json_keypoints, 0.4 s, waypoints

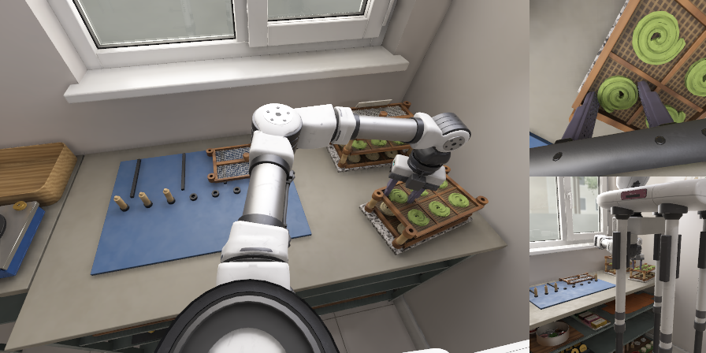R 559 -455 856, 0 0 -100, -55 -83 0, 51. Base. Head -10 50. Camera 246 -13 1401, 63 -11 -77, -18 -98 0
{"arm": {"points": [559.2, -455.1, 976.0, 578.4, -425.7, 855.8, 539.1, -485.0, 856.1]}, "base": [0.0, 0.0, 0.000], "head": [-0.176, 0.878]}

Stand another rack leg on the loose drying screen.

{"arm": {"points": [565.2, -438.2, 1022.9, 586.9, -410.4, 902.7, 547.6, -469.8, 903.0]}, "base": [-0.1, 0.0, 0.000]}
